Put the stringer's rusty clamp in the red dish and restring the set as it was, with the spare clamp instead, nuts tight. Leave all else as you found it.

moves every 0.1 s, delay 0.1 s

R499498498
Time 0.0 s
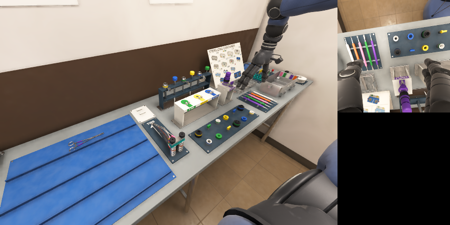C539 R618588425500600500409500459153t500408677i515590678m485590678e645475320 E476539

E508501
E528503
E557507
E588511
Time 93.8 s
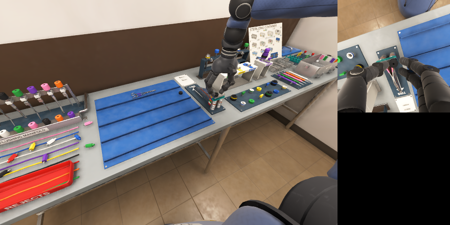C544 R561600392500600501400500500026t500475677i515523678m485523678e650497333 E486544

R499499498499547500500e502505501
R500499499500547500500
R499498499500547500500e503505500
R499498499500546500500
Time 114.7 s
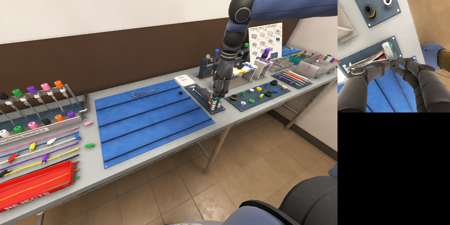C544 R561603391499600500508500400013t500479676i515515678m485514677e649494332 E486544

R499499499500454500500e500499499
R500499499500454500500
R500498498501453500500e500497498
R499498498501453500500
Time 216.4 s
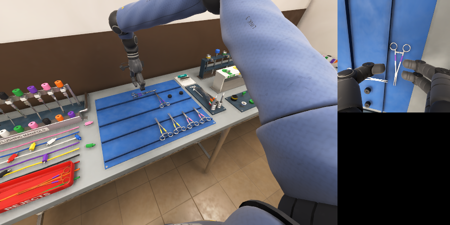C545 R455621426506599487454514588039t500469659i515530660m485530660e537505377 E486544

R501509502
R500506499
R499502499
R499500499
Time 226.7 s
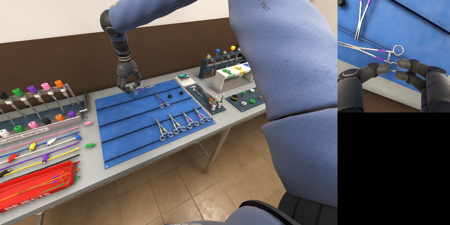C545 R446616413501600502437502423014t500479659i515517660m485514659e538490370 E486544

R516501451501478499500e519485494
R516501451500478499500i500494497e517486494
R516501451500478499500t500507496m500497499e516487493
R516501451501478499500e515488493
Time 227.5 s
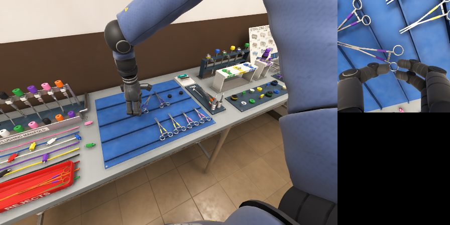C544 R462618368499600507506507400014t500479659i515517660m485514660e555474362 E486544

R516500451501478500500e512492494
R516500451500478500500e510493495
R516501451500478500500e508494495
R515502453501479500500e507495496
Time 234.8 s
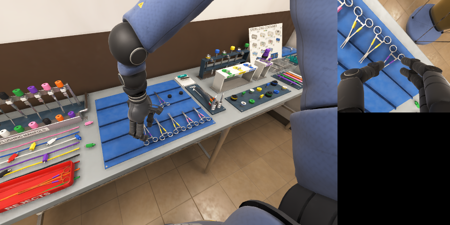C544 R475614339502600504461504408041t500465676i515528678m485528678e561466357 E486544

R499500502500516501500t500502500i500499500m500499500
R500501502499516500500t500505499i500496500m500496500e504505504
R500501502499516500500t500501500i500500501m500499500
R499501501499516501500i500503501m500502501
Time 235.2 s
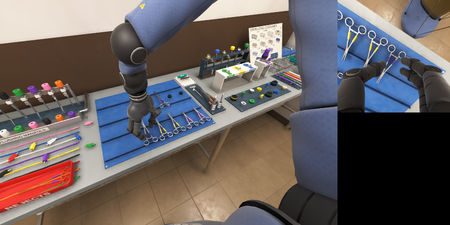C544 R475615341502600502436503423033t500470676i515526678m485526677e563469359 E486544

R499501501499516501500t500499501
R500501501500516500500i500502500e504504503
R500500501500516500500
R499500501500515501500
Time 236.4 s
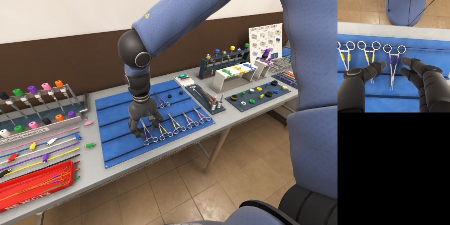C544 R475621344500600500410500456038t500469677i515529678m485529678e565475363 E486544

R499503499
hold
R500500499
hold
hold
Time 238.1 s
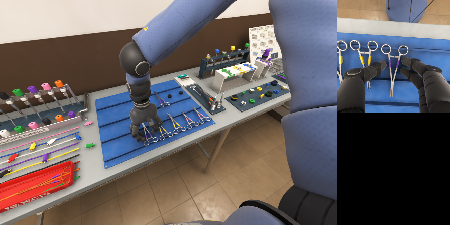C544 R475628344500600500410500455038t500469677i515529678m485529678e562480366 E486544

hold
Rt500505500i500495500m500494500
hold
Rt500505500i500495500m500494500
Rt500505500i500495500m500494500
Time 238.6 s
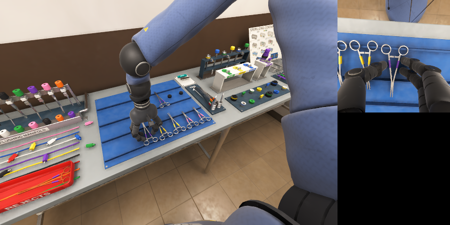C544 R475628344500600500410500455029t500473677i515525678m485524679e562480366 E486544

Rt500505500i500495500m500494500
Rt500505500i500495500m500494500
Rt500500499i500499500m500494500
Rt500502499i500498499m500498499
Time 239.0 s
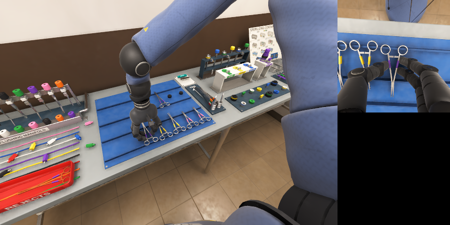C544 R475628344500600500410500455021t500477677i515522679m485519679e562480366 E486544

R500500499t500507498i500495498m500496498
Rt500511496i500493497m500495497
R499497499t500512496i500492497m500493497
R499492498
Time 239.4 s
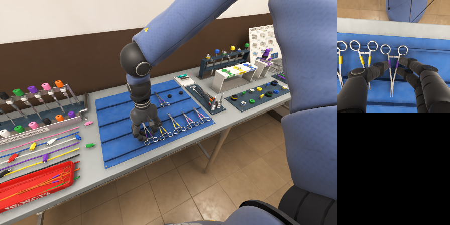C544 R475628344500600500410500455020t500477677i515521678m485517678e562480366 E486544

R499487498t500510497e505491494
R499483499
R499484499
R500489499
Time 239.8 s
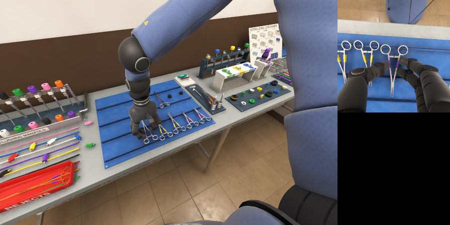C544 R475622344500600501411500455019t500478676i515521678m485517678e564475363 E486544

R500494499
hold
hold
R502494501
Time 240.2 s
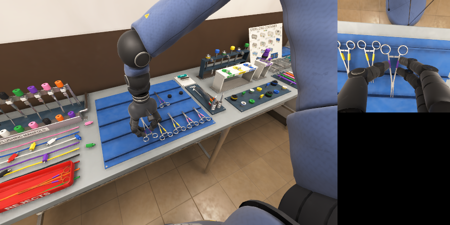C544 R475620344500600500410500455019t500478676i515521678m485517678e565475363 E486544

R507490504
R518488511e527496494
R529487518e539497492
R536487524e547499490
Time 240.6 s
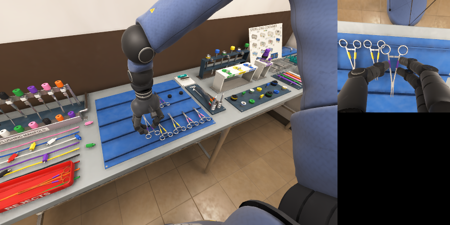C544 R479617347500600500411500455019t500478676i515521678m485517678e571473361 E486544

R539487526e549501488
R541487526e549502487
R541487526500501499500e552512491
R540488527e553521494
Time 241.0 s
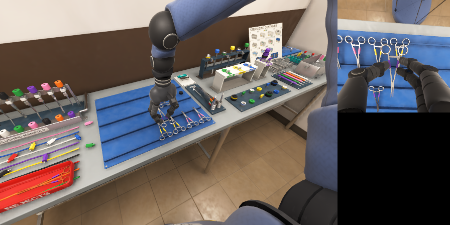C544 R496612359499600500410499455019t500478676i515521678m485517678e593473355 E486544

R540488527e547517490
R540487527e540508485
R540486526e538504482
R541487526e535505482
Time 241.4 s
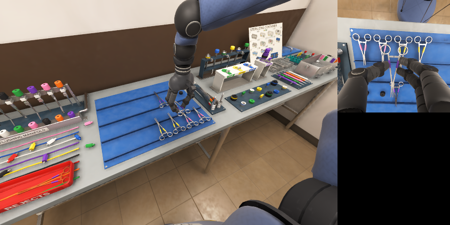C544 R517606373499600499410499456019t500478676i515521678m485517678e618480348 E486544

R541487527e532507483
R540487528e530507484
R541487528501501499500e527506484
R541489527e524506485
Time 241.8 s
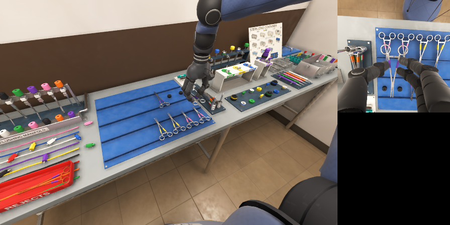C544 R533601384499600499410499456019t500478676i515521678m485517678e629482342 E486544

R541491527e521507487
R540495527e518509490
R538498526e517510492
R530503520e511509496
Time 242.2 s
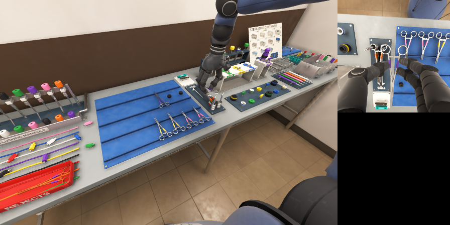C544 R554598398499600499410498457019t500478676i515521678m485517678e641486335 E486544

R520507514500500499500e507508500
R509507507e504507502
R502505502501500499500e502505502
R500502499e501503501
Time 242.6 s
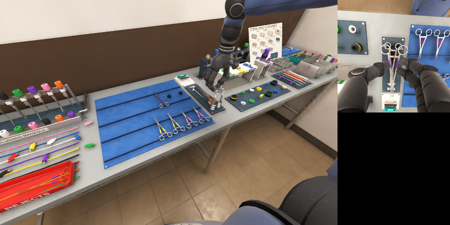C544 R561602403499600499410498457019t500478676i515521678m485517678e642489335 E486544

Re502502500
hold
hold
hold
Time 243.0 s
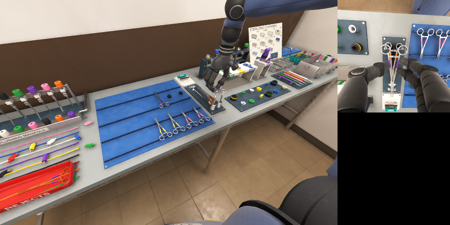C544 R562602404499600500410499457019t500478676i515521678m485517678e643489335 E486544

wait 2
R499502499
R499507499
R499512499
R499516499e504517507
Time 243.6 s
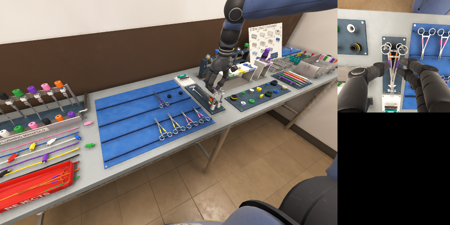C544 R562605404499600500410499457019t500478676i515521678m485517678e642490336 E486544

R499518499e507524509
R499517499
R499515499
R499512498
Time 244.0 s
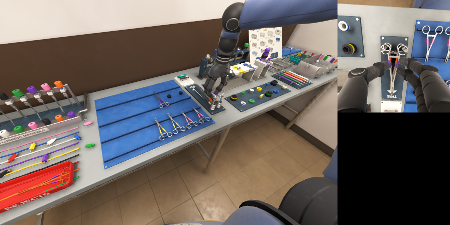C545 R561614404499600499410499457019t500478676i515521678m485517678e644497339 E486544

R499510498
R499509499
R499506499
R499504499
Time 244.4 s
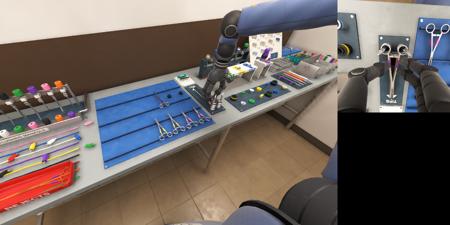C544 R561619404499600500410499457019t500478676i515521678m485517678e644500340 E486544

hold
hold
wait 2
Rt500505499i500496499m500496499
Rt500499500i500499500m500499500
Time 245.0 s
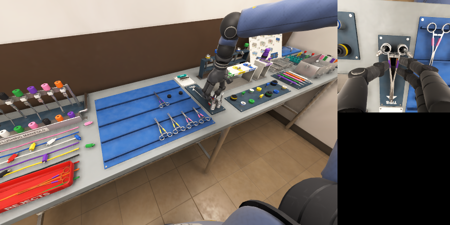C544 R561620404499600500410499457019t500478676i515521678m485517678e644500341 E486544

Rt500499500i500502500m500502500
Rt500498500i500503500m500503500
Rt500497500i500504500m500504500
Rt500492500i500507500m500510500
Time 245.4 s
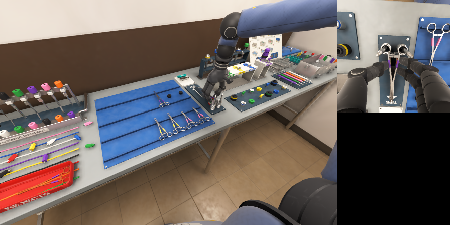C544 R561620404499600500410499457023t500476677i515523678m485519678e644500341 E486544

Rt500494500i500505500
hold
hold
hold
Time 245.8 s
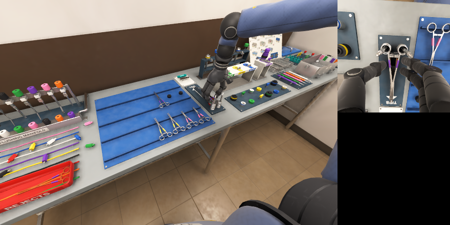C544 R561620404499600500410499457037t500469677i515529678m485528678e644500341 E486544

R500495499
R500489499
R499480499
R499471499e500489493
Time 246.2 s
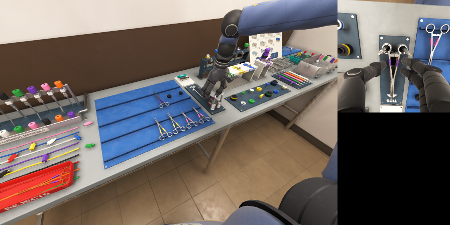C545 R562615404499600500410499457038t500469677i515529678m485529678e644499339 E486544

R499465498e500486492
R499464498e499487493
R494467499e495487496
R486471500e490487501
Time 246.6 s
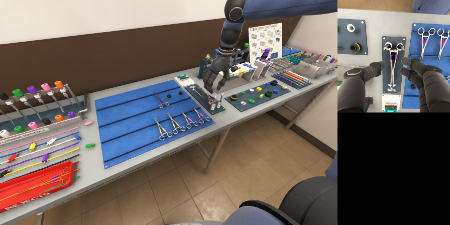C544 R561601404499600500410499457038t500469677i515529678m485529678e644492336 E486544

R473482501e481488510
R459496501499499500500e471490520
R450507501e466494526
R448511501500499500500e465498527
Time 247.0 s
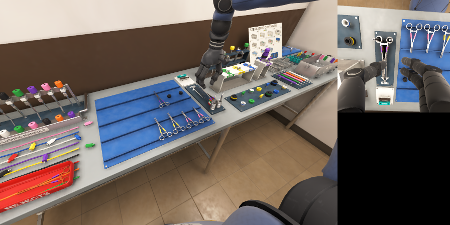C544 R547597404499600499410499456038t500469677i515529678m485529678e635487340 E486544

R449512501501499500500e464500526
R449513500501499500500e464502525
R449514500501499501500e463504525
R450515501500498501500e462505524
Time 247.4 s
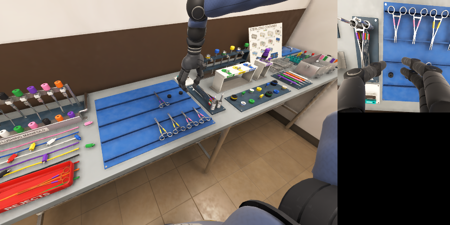C544 R522604405500600500411500455038t500469677i515529678m485529678e613486355 E486544

R450514501e461506523
R449514501501499501500e460508522
R450515501e459509520
R452516500501499500500
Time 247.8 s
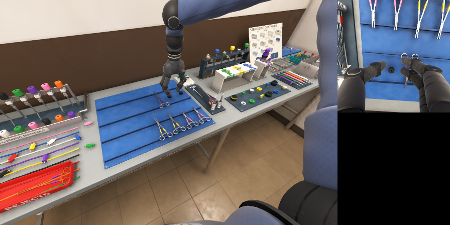C545 R503611406500600499412500453038t500469677i515529678m485529678e599487362 E486544

R460516500
R474519500
R488517499500499501500
R496511499
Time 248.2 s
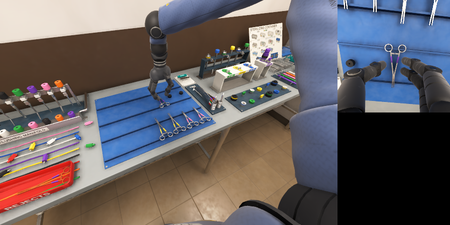C545 R488619406501600500412501452038t500469677i515529678m485529678e583491369 E486544

R499505499
hold
hold
R500503498501500500500
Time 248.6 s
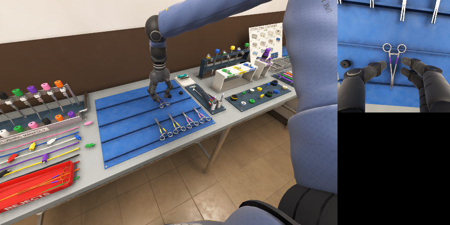C545 R488621406500600500413500452038t500469677i515529678m485529678e582493370 E486544

R500508498e500504502
R500511499
R500511499
R500509499
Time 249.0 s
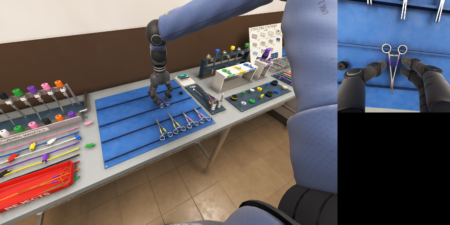C545 R488626406500600500413500452038t500469677i515529678m485529678e582494371 E486544

R500505499
hold
R499499498
hold
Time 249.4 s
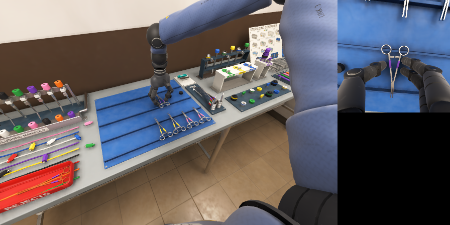C545 R488628406500600500413500452038t500469677i515529678m485529678e582496372 E486544

hold
Rt500505500i500496500m500495500
Rt500506500i500495500m500494500
Rt500506500i500495500
Rt500506500i500495500m500494500
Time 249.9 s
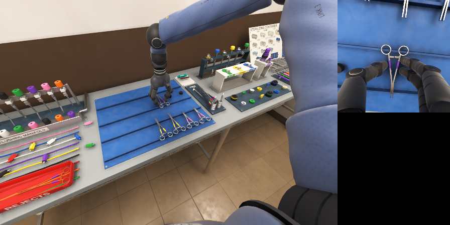C545 R488628406500600500413500452029t500474677i515526678m485525678e582496372 E486544

Rt500506500i500495500m500494500
Rt500506500i500495500m500494500
Rt500500499i500499500m500494500
Rt500503499i500497499m500498499
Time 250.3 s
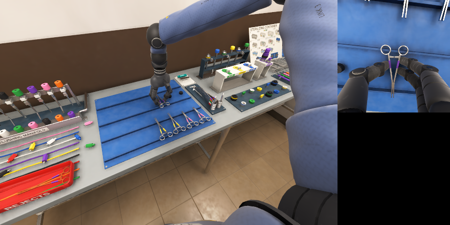C545 R488628406500600500413500452021t500478678i515523679m485519679e582496372 E486544

Rt500508497i500494498m500496498
Rt500512496i500492497m500495497
R500498499t500512496i500491497m500493497
R500494499
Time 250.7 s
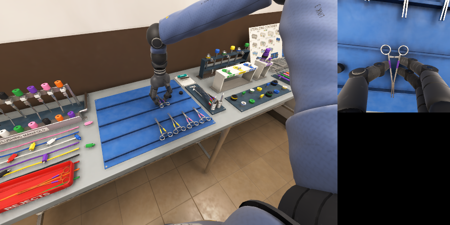C545 R488628406500600500413500452019t500479677i515522678m485519678e582496372 E486544

R499489499
R499485498
R499483498
R500486499
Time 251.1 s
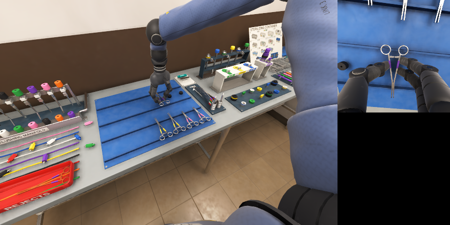C545 R488623406500600500413500452019t500479677i515522678m485519678e583495371 E486544

R500491499
R499495499
hold
hold
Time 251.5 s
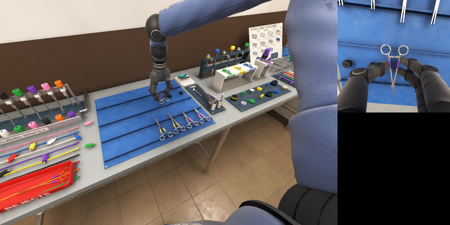C545 R488620406500600500412500452019t500479677i515522678m485519678e583493370 E486544

R499499499
R500498499e500499500
R503493499e503496498
R509488498e510496496
R523485497500501500500e523495491
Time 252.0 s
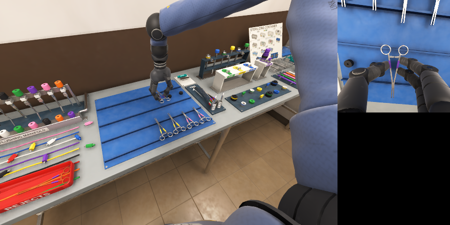C545 R489619406500600500413500452019t500479677i515522678m485519678e584492369 E486544

R536482497e535494487
R545480496500501500500e542495483
R549480496500502500500e544496481
R549481497e544497479
